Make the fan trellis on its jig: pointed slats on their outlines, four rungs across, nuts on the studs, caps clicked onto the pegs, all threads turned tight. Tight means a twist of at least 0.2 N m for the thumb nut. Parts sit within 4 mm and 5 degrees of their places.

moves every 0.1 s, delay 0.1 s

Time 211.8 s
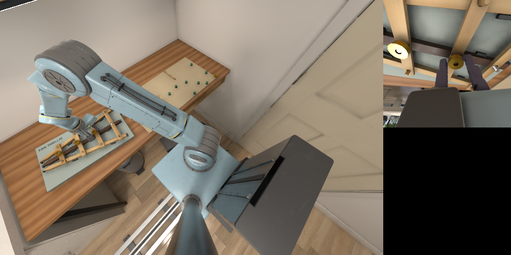C564 R369654315499600500529500596031e432549315

R508500501500442500500
R508501503500442500500
R507500504501444500500
R505500505501446500500
R504500506500447500500
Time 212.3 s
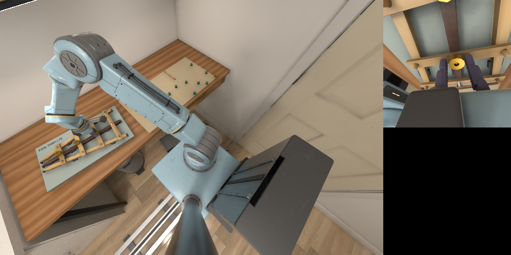C564 R373654316499600500428499569031e436550326

R503500507500447500500
R502500507500448500500
R500501506500450500500
R498500504500467500500
R498500501500487500469
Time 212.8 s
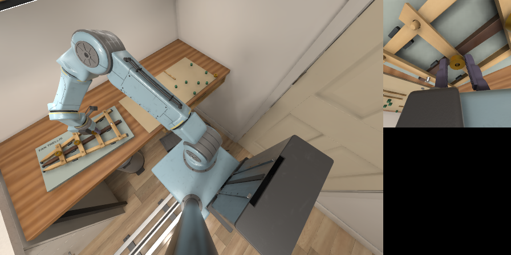C564 R374654319499600500402499478031e438553336

R498500499
hold
hold
hold
hold
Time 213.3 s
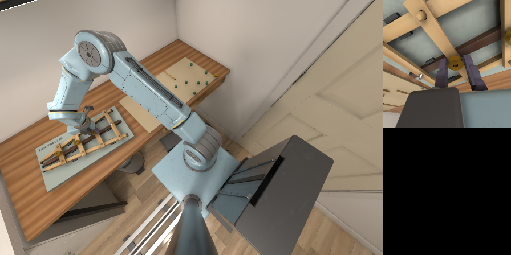C564 R374654319499600500406499467026e438554336

hold
hold
R501500500500502500500
R501500499500517500500
R501500496500537500500
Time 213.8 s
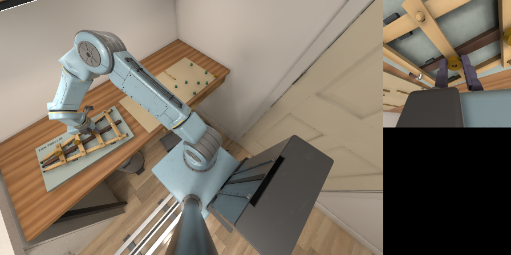C564 R374654319499600500405499468025e438554336

R500500495500550500500
R499500495500553500500
R498500495499554500500e496496485
R497500496499556500500e495497485
R496500496500557500500e494496482
